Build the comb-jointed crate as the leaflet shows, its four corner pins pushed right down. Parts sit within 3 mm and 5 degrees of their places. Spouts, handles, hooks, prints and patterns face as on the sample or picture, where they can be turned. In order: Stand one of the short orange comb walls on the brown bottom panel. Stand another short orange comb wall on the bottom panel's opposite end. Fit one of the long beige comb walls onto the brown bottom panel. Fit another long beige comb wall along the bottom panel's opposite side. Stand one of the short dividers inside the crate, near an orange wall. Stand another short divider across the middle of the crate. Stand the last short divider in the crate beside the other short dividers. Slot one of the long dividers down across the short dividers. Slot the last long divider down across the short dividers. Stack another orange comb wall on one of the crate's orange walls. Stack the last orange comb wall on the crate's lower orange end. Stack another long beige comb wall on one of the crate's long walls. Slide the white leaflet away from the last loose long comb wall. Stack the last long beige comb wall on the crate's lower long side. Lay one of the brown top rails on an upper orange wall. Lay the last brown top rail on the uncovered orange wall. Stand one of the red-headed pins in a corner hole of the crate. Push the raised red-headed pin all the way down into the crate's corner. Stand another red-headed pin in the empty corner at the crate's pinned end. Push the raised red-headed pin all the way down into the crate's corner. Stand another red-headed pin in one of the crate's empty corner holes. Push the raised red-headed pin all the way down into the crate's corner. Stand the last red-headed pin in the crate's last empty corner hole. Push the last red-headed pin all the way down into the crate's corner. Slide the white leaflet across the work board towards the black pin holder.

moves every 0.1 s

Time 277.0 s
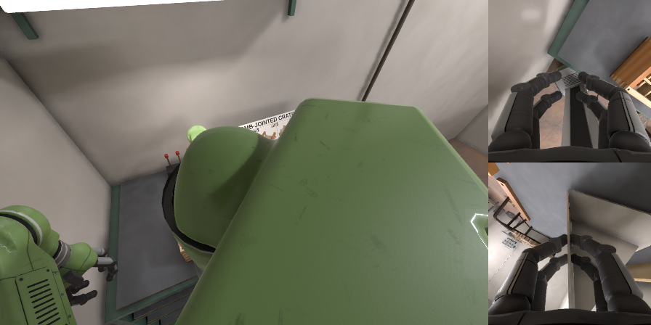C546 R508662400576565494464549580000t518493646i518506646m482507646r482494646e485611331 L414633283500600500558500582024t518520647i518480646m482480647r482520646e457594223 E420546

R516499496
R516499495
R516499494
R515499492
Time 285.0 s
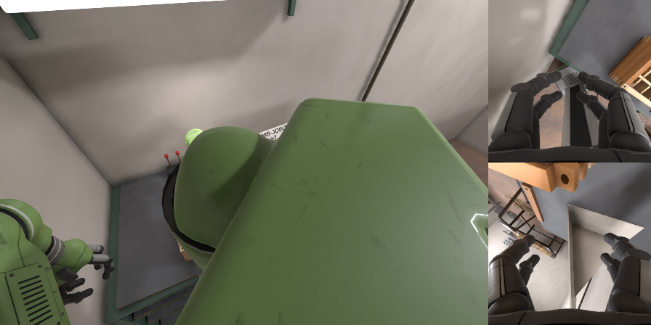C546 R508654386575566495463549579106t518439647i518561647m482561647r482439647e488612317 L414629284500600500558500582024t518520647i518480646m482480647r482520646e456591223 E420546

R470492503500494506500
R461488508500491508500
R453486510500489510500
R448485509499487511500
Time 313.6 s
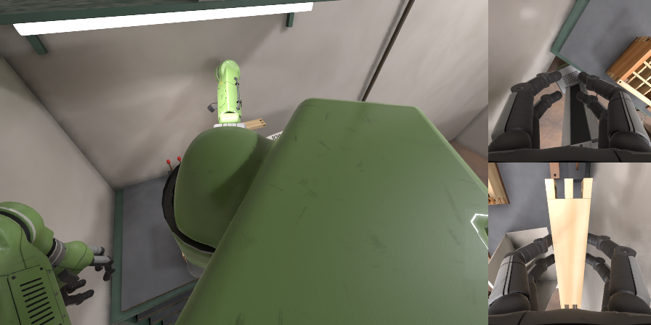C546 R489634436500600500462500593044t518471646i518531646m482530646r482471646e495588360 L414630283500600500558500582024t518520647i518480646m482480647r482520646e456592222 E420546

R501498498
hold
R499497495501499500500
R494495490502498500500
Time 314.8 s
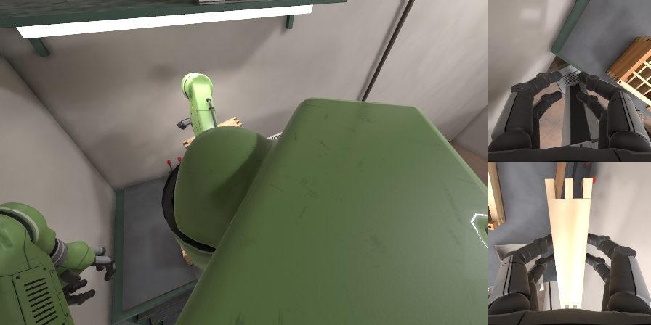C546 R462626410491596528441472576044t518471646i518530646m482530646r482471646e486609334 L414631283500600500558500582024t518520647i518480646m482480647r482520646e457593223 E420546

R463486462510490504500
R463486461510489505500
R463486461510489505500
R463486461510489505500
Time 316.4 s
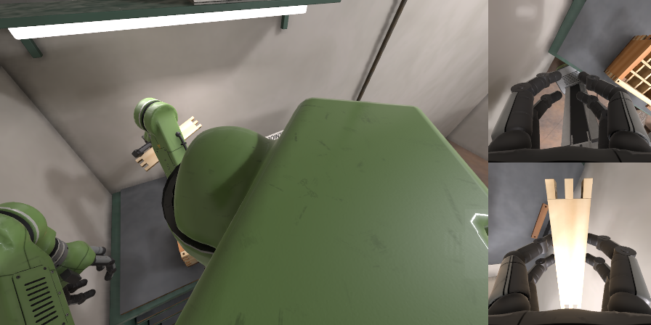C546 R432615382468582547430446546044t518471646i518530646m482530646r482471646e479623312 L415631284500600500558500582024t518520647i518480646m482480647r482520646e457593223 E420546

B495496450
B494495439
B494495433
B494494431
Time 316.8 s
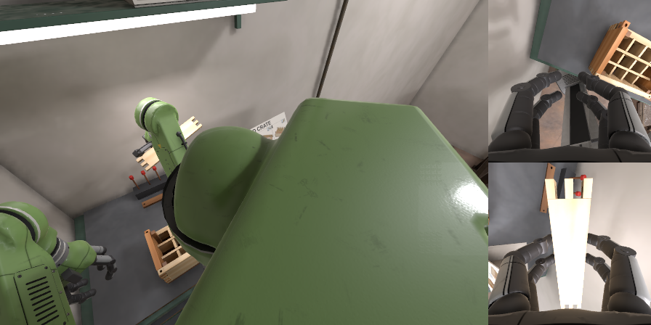C546 R432615382467582547430446546044t518471646i518530646m482530646r482471646e478623311 L415631284500600500558500582024t518520647i518480646m482480647r482520646e457593221 E420546

B494495436
B495496445
B497497457
R500498496 B498498473
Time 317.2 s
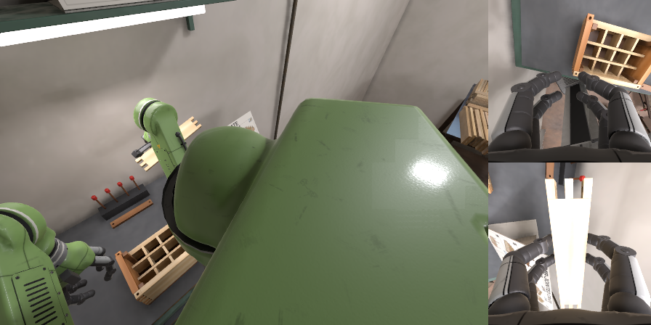C546 R432615381467582547430446546044t518471646i518530646m482530646r482471646e478623311 L414631283500600500558500582024t518520647i518480646m482480647r482520646e456593222 E420546

B499499488
B499499487
B499497474
B498495456
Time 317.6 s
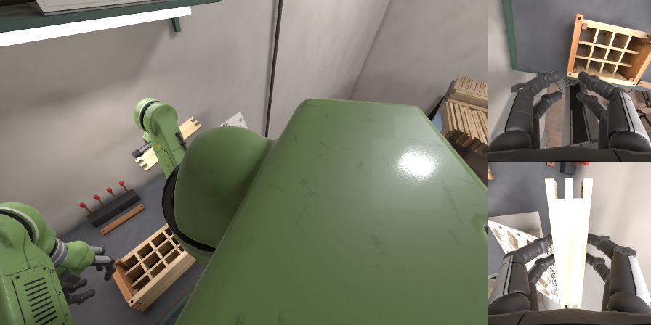C546 R432615382468582547430446546044t518471646i518530646m482530646r482471646e481623313 L415631284500600500558500582024t518520647i518480646m482480647r482520646e457593224 E420546

B497494443
B496493435
B496493431
B497493433
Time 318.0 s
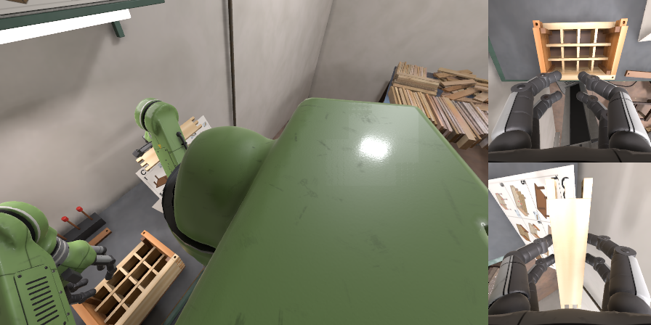C546 R432616382467582547430446546044t518471646i518530646m482530646r482471646e478623310 L415631284500600500558501582024t518520647i518480646m482480647r482520646e457593221 E420546

B497494439
B497495451
B498497465
B499499482
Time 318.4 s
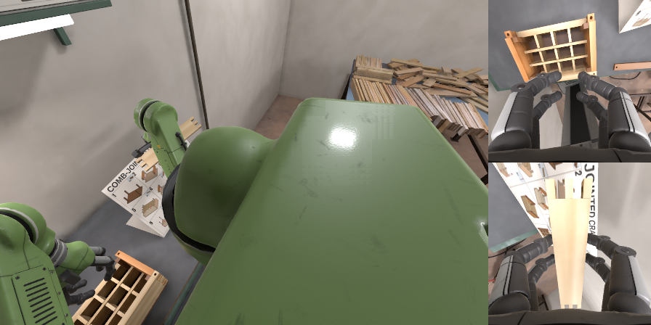C546 R432615381467582547430446546044t518471646i518530646m482530646r482471646e479623311 L414631283500600500558500582024t518520647i518480646m482480647r482520646e456593222 E420546

hold
hold
hold
hold
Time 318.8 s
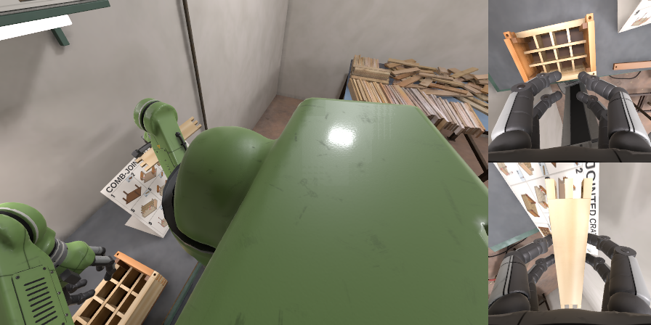C546 R432615382467582547430446546044t518471646i518530646m482530646r482471646e480623312 L415631284500600500558500582024t518520647i518480646m482480647r482520646e457593223 E420546

hold
hold
E510502
E533508
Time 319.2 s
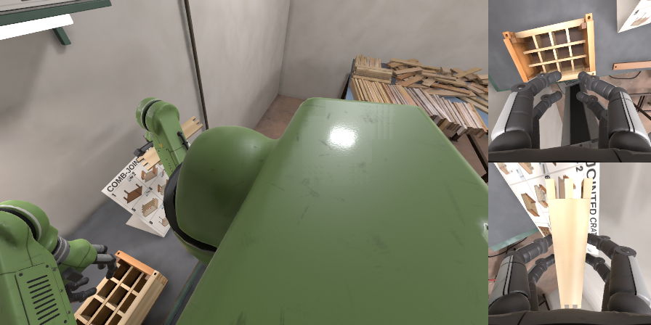C546 R435615383468582547431446548044t518471646i518530646m482530646r482471646e481623312 L416631285500600500559500580024t518520647i518480646m482480647r482520646e456593224 E421546

E566515
E599523
E627530
E644534
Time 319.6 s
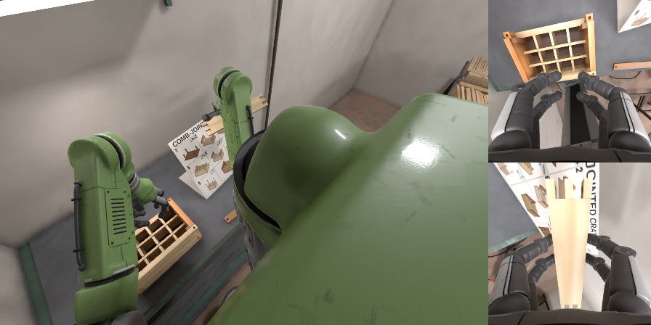C552 R501614399490582556456446571044t518471646i518530646m482530646r482471646e516622316 L444630318500600500587500550024t518520647i518480646m482480647r482520646e457591245 E445552

E648535
E640533
E619528
E588521
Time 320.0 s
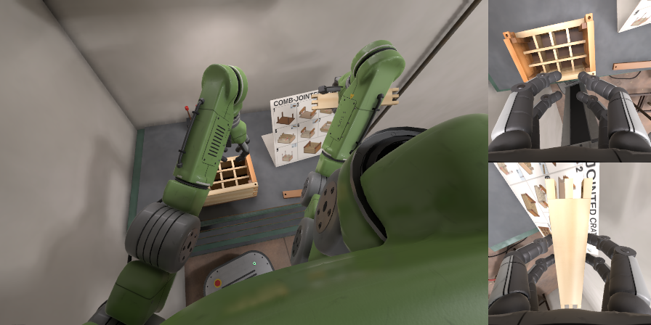C560 R592612376522582553502446584044t518471646i518530646m482530646r482471646e558620298 L499628339500600500600500494024t518520647i518480646m482480647r482520646e470589271 E478560

E552513
hold
hold
hold
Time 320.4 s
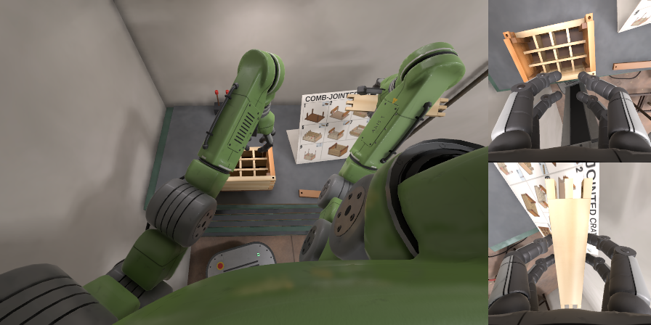C562 R609611364529582549513446583044t518471646i518530646m482530646r482471646e566619291 L512627339500600500598500482024t518520647i518480646m482480647r482520646e475589275 E485562

hold
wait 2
R497492500 Lt500503500i500497500m500497500r500503500
R495486503 Lt500504500i500496500m500496500r500504500
R488483513498500502500
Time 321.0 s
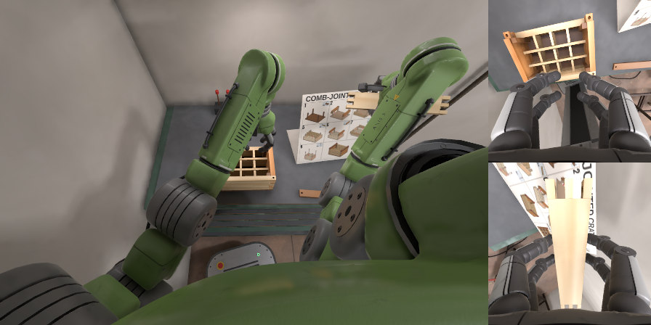C562 R608609365529582549513446583044t518471646i518530646m482530646r482471646e566617293 L512627339500600500598500482029t518522647i518478646m482478647r482522647e475589275 E485562

R480485525496499504500
R471491535495499505500 L498500500501498498500
R467498541495499506500 L497502502501496497500
R464502543494498507500 L495503504502494494500
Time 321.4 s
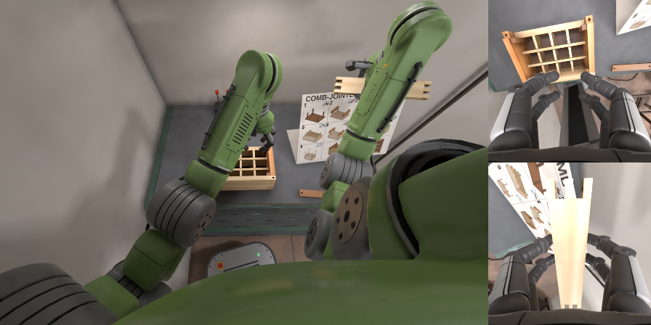C562 R597605379522587543516453587044t518471646i518530646m482530646r482471646e564608304 L512628340502600501599498485032t518524647i518476646m482476647r482524647e474590275 E485562

R463504542494498507500 L494504505503492492500
R462505541494498507500 L493506506504489490500
R462505540494499507500 L492507506506487488500
R461505539494499508500 L492507507507486488500
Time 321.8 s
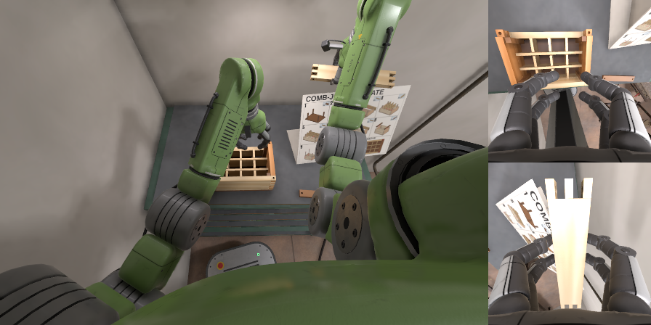C562 R582608397512593534518464592044t518471646i518530646m482530646r482471646e561600318 L510630343515598508599485499032t518524647i518476646m482476647r482524647e470600273 E485562

R459505537494498508500 L492507507507487489500
R457507535493498508500 L493507508507487489500
R455509532493498508500 L492508508508486489500
R453511527493498509500 L492508508509486489500
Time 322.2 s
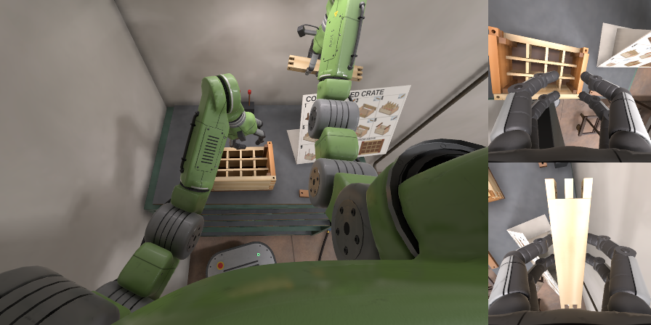C562 R564612413500597523519478596044t518471646i518530646m482530646r482471646e556591332 L508633347528593523593468516032t518524647i518476646m482476647r482524647e465612269 E485562

R451514522492498510500 L493507507509487490500
R450517514491498510500 L493507506509487491500
R449518507491499510500t500524492i500464486m500464485r500535485 L493508507510486491500
R449520498491499510500 L493508507511486491500
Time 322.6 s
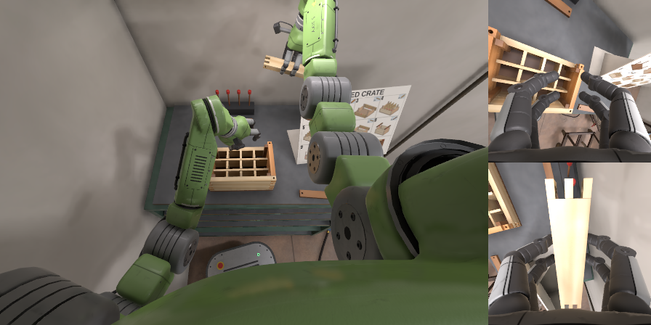C562 R543619420486599508519494598044t518471646i518530646m482530646r482471646e550582340 L505637351534585541583453528032t518524647i518476646m482476647r482524647e462622262 E485562

R449520491491498510500 L494508507511487492500
R450520483491498510500 L494508507512487493500
R452518477492499510500 L494508507512486493500
R455519471491499509500 L494507507512486494500
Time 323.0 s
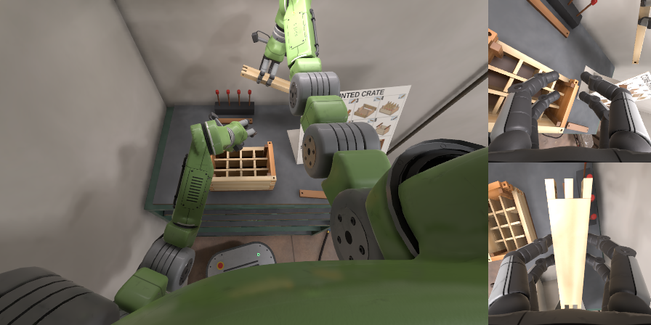C562 R521628414472596495517510598044t518471646i518531646m482530646r482471646e543583341 L503640356533572561571439535032t518524647i518476646m482476647r482524647e459630253 E485562

R457518467491498508500 L494507508513486495500
R459516464492498508500 L494508508513487495500
R460516462492498508500 L494509508513487495500
R462515461492498507500 L494508508513486496500
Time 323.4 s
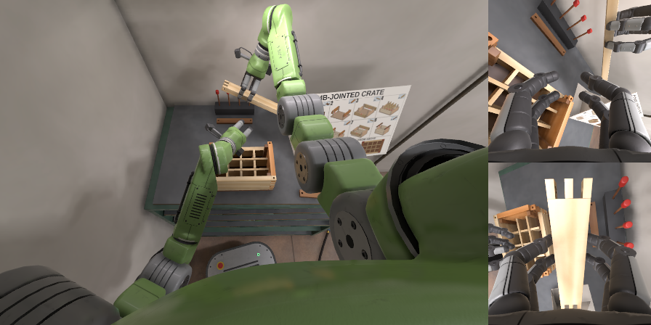C562 R503635400462591483512524596044t518471646i518531646m482530646r482471646e538595336 L501643360524558578559427536032t518524647i518476646m482476647r482524647e457634245 E485562

R463515461491499507500 L495508507513486497500
R467514463492499506500 L496507507513488498500
R472511467493499506500 L496506506511490498500
R479508475495499504500 L497504504508492499500
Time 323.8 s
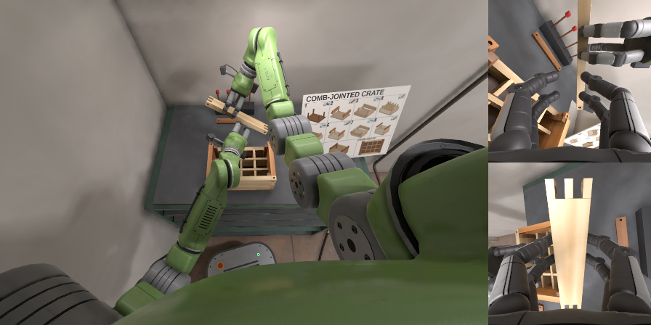C562 R489641385454584472508535593044t518471646i518531646m482530646r482471646e533606329 L498646364511543590550420532032t518524647i518476646m482476647r482524647e456637242 E485562

R487505484497499503500 L499502502505495500500
R494502492 L499501501503497500500
R499499497
hold
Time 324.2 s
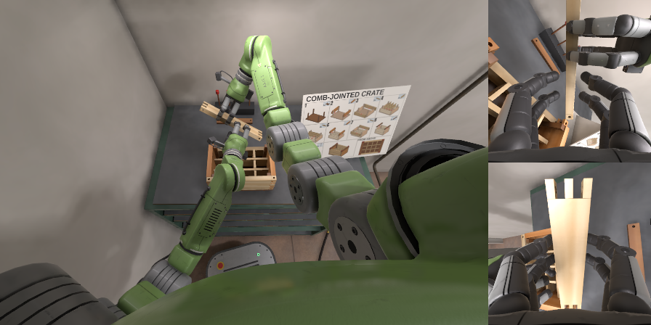C562 R485643381452582470506538592044t518471646i518531646m482530646r482471646e532608327 L498647365507538592548418530032t518524647i518476646m482476647r482524647e456638242 E485562

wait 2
L500499498
hold
L501499498
hold
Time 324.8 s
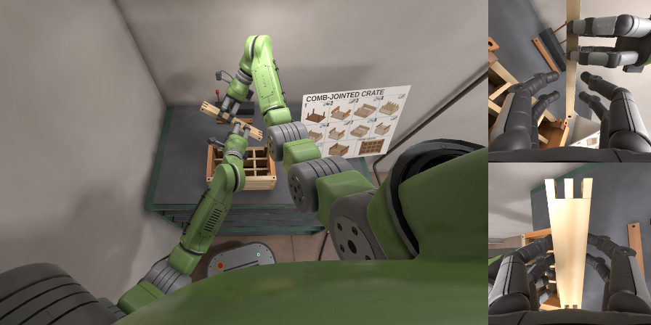C562 R485643381452582470506538592044t518471646i518531646m482530646r482471646e532608327 L498647365507538592548418530032t518524647i518476646m482476647r482524647e456638241 E485562

hold
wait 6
L500500503
L501501508499500500500
L501503512
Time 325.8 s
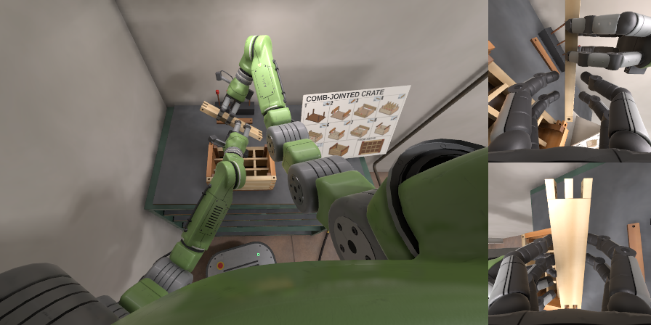C562 R485643381452582470506538592044t518471646i518531646m482530646r482471646e533608327 L498647368507539592548418531032t518524647i518476646m482476647r482524647e457638243 E485562

R501499499 L501504513
L500505511
L500503508
L500502504
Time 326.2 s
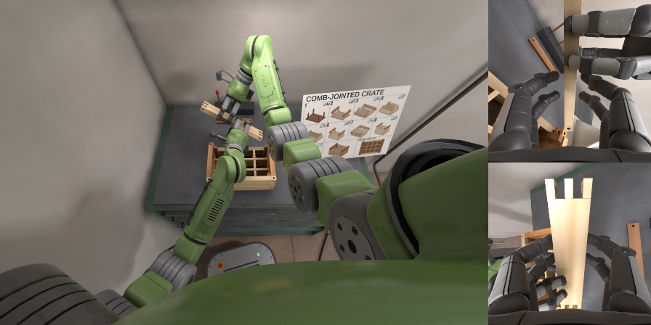C562 R485643381452582470506538592044t518471646i518531646m482530646r482471646e532608326 L499649373507539592548418531032t518524647i518476646m482476647r482524647e459638247 E485562

L500500500
hold
hold
Lt500497500i500503500m500503500r500497500
Lt500495500i500505500m500505500r500495500
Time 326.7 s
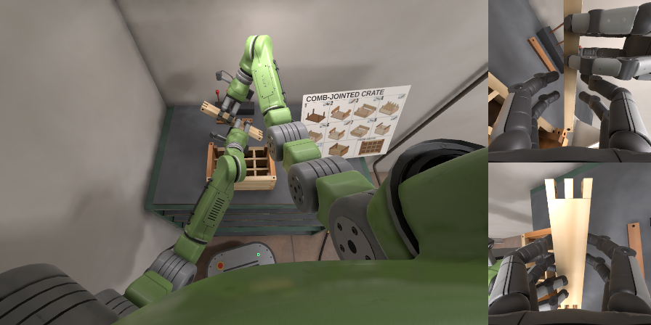C562 R485643381452582470506538592044t518471646i518531646m482530646r482471646e533608327 L499649373507539592548418531031t518523647i518476646m482476647r482524647e459638247 E485562

Lt500495500m500505500
Lt500495500i500505500m500505500r500495500
Lt500495500i500505500m500505500r500495500
Lt500495500i500505500m500505500r500495500
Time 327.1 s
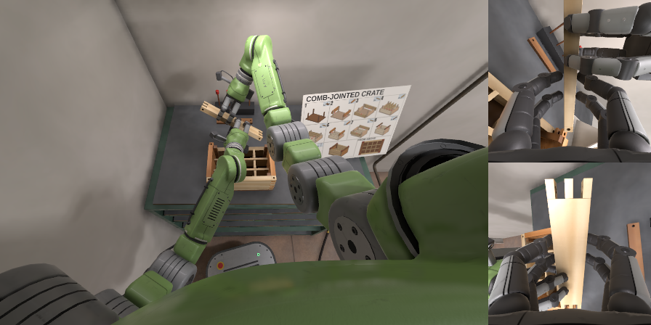C562 R485643381452582470506538592044t518471646i518531646m482530646r482471646e533608327 L499649373507539592548418531020t518517647i518482647m482482647r482518647e459638247 E485562

Lt500499500i500505500m500505500r500495500
Li500502500m500501500r500498500
Lt500491497i500510496m500511496r500489496
Lt500483493i500521490m500521490r500479490
Lt500478489i500528485m500529484r500471484
Lr500472485
Lt500480490m500528485r500473486
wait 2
Rt500512497i500481496m500480495r500519495
Rt500501500i500499500m500499500r500501500
Rt500499500i500501500m500501500r500499500
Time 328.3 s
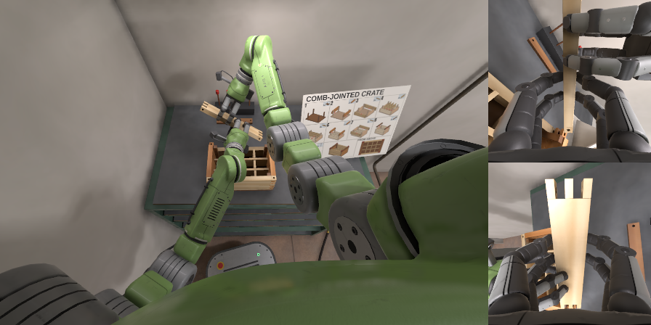C562 R485643381452582470506538592046t518470647i518532647m482531647r482469646e533608327 L499649373507539592548418531012t518514646i518486646m482486646r482514646e459638247 E485562

Rt500499500i500501500m500501500r500499500
Rt500499500i500501500m500501500r500499500
Rt500498500i500502500m500502500r500498500
Rt500494500i500505500m500505500r500495500
Rt500495500
Ri500502500m500503500
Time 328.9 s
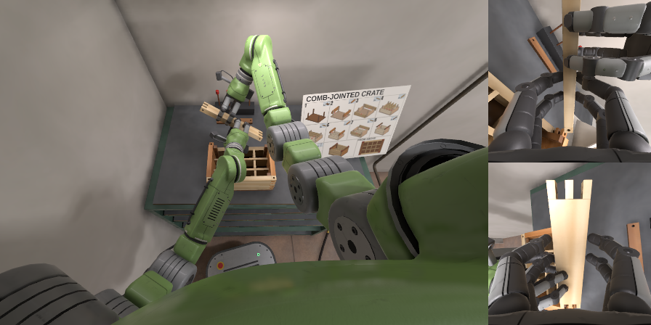C562 R485643381452582470506538592057t518464647i518537647m482536647r482464646e533608327 L499649373507539592548418531012t518514646i518486646m482486646r482514646e459638247 E485562

Rm500501500
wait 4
R500496499
R501493500
R501489502
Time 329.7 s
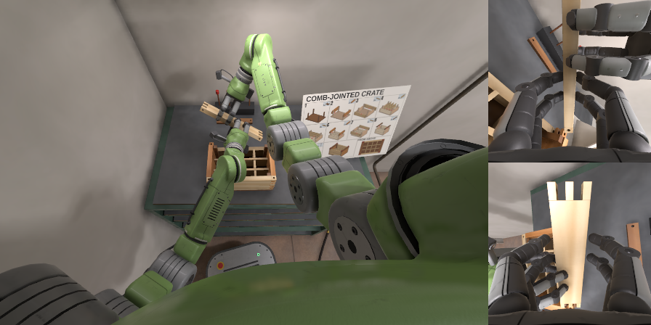C562 R486642382452582469506538592058t518463647i518537647m482537647r482463646e533607327 L499649373507539592548418531012t518514646i518486646m482486646r482514646e459638247 E485562

R502486504500500500500
R502484504
R502486503
R506489502501501499500
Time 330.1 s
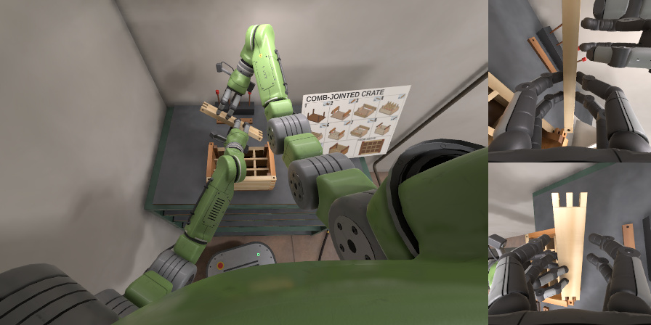C562 R486637384452582469506538592058t518463647i518537647m482537647r482463646e533603330 L499649373507539592548418531012t518514646i518486646m482486646r482514646e459638247 E485562

R511493501502501497500
R516495500502501496500
R518494500502502496500 L500499498499499501500
R518495501503502496500 L500499499498499501500
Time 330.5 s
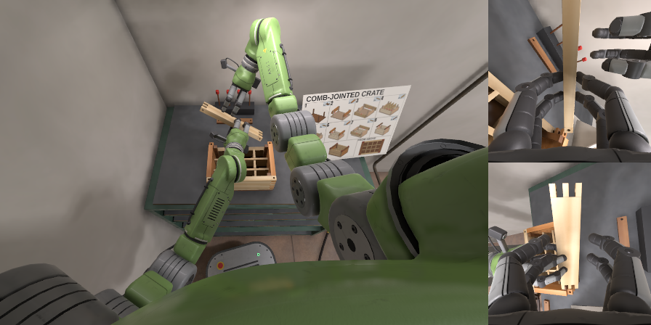C562 R493634385455585473510535593058t518463647i518537647m482537647r482463646e535599328 L499649373506540592548419532012t518514646i518486646m482486646r482514646e459638248 E485562

R518495501503502495500 L501498499496498500500
R519495501503502495500 L501498499492496500500
R520494502503502495500 L501497499488495500500
R523493503503503494500e507485497 L501497499485493500500e507495512
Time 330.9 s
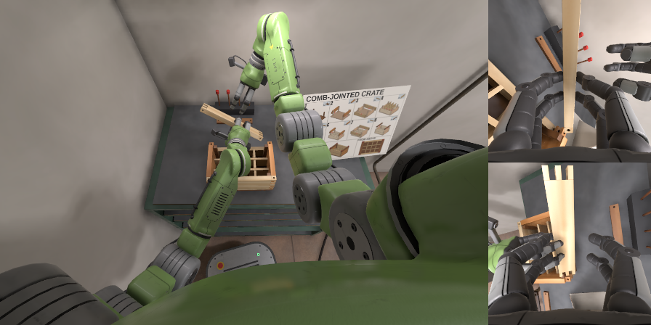C562 R501632387460589478515530594058t518463647i518537647m482537647r482463646e537596326 L499649373502550587547423543012t518514646i518486646m482486646r482514646e462636252 E485562

R527492503503503493500e507481495 L502497499483492500500e508497514
R532491503504503492500 L502497499481492499500
R538490504505504490500 L502497499481492499500
R544488506506505488500 L502496499482492498500
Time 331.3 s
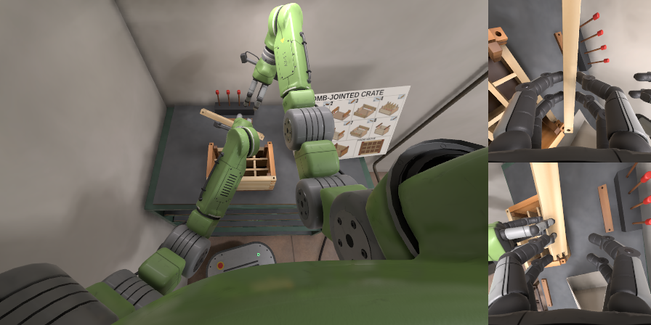C562 R515629389470594485523522595058t518463647i518537647m482537647r482463646e541590324 L499649372493570571540436566012t518514646i518486646m482486646r482514646e468631263 E485562

R548487507506505487500 L502497499482492498500
R549487507506505487500 L501496499482492497500
R549488507505506486500 L501497499482492497500
R544488506505505487500 L501498499482492496500
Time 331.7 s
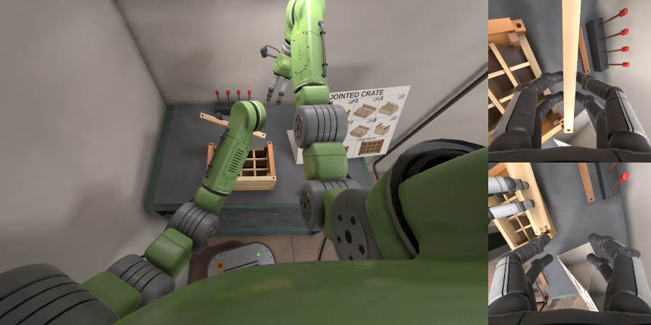C562 R536625393487599495534509594058t518463647i518537647m482537647r482463646e546586322 L500649372489586550529455584012t518514646i518486646m482486646r482514646e473622276 E485562

R538489505504504489500 L500497499483492496500
R528492503503503492500 L500497499483492495500
R517494501502502494500 L500498499483493494500
R508497500 L500498499483493494500
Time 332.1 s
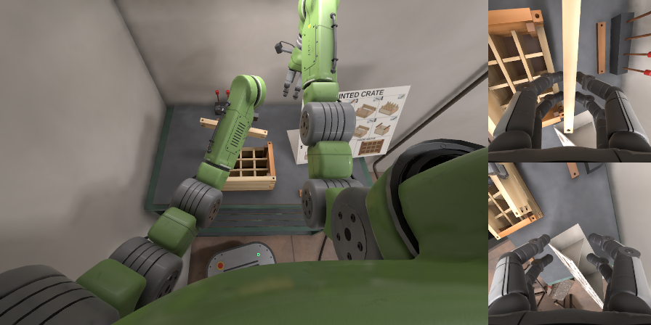C562 R549621395499600500539500592058t518463647i518537647m482537647r482463646e548584322 L501649371491596525516476596012t518514646i518486646m482486646r482514646e475612287 E485562

L500499498484492494500
L500504499485493494500
L500509499488494494500
L499512498493496496500
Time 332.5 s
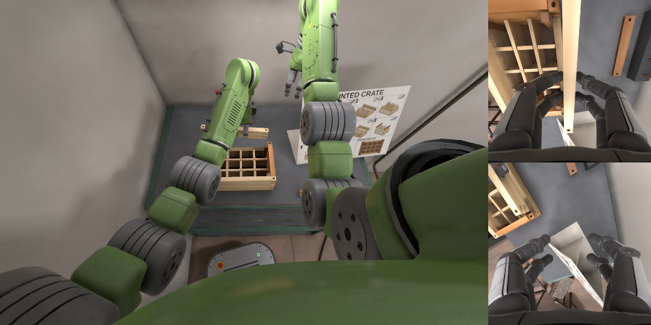C562 R550622395500600500539500592058t518463647i518537647m482537647r482463646e549584322 L501651370498600503505497600012t518514646i518486646m482486646r482514646e475603297 E485562

L499513498497498498500
R499498497 L499508498
hold
hold
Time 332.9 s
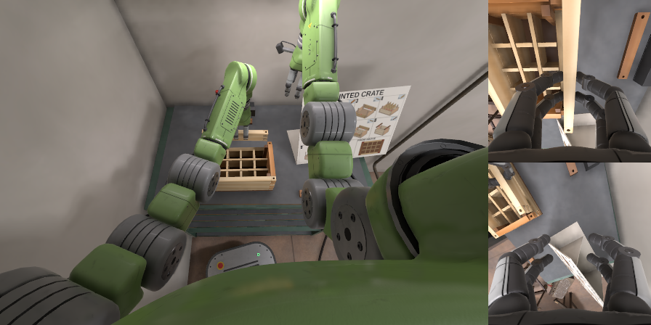C562 R550621395500600500539500592058t518463647i518537647m482537647r482463646e549584321 L501655370500600500503500600012t518514646i518486646m482486646r482514646e475604298 E485562

hold
hold
hold
R498499498
L498498498
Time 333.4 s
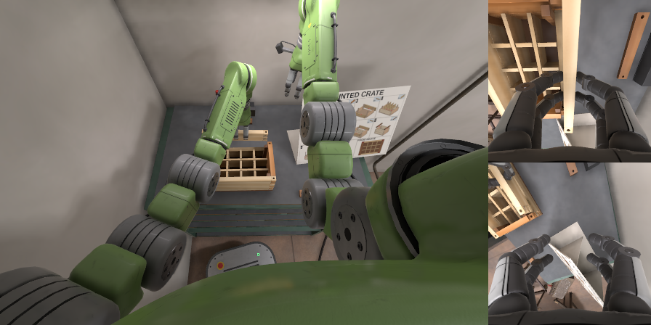C562 R550621395500600500539500592058t518463647i518537647m482537647r482463646e548584321 L501655370500600500503500600012t518514646i518486646m482486646r482514646e475604298 E485562

hold
Re500489499 Le499491503
L499499499
hold
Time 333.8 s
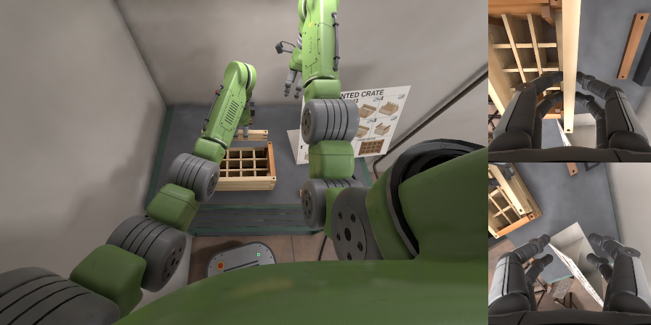C562 R550621395500600500539500592058t518463647i518537647m482537647r482463646e548581321 L501655371500600500503500600012t518514646i518486646m482486646r482514646e475603298 E485562

L499499498
hold
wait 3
L499505498500501501500
L499513498
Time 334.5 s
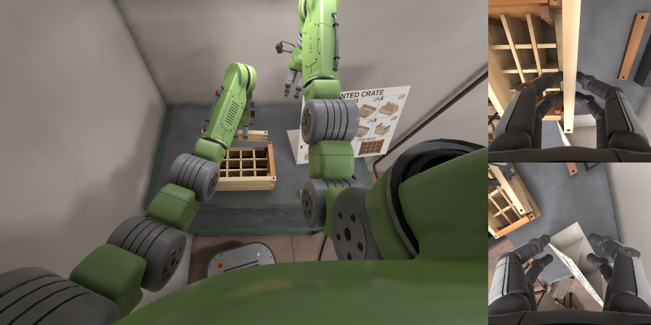C562 R550621395500600500539500592058t518463647i518537647m482537647r482463646e548582321 L501656371499600500504500600012t518514646i518486646m482486646r482514646e475603298 E485562

L499519497
L499521498
L499519498500500500500
L499515498
